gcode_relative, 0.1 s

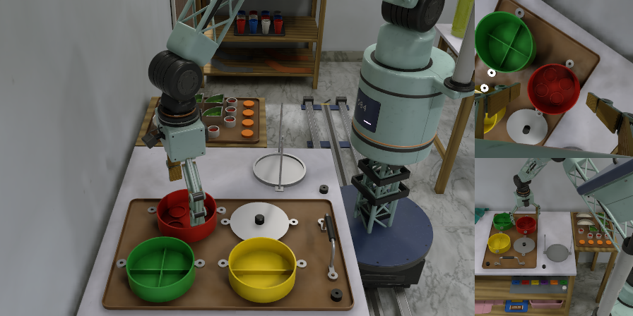R 861 268 84, 0 0 -100, -1 -100 0, 168. Base. Camera 1088 1148 867, -31 -75 -59, -92 38 0

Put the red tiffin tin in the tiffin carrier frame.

G91 G1 X0.1 Y0.0 Z-11.0
